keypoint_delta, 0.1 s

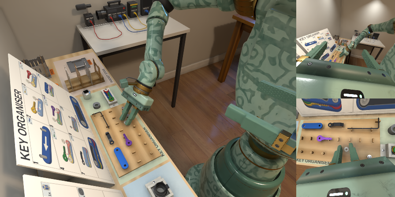R -77 554 468, -46 78 -43, -70 -1 72, 22. L 179 223 236, -67 7 74, 74 12 66, 110. Base. Camera 577, 1 69 73, 100 -1 0

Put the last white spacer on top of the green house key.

R500502500496500504502500497 L500500500
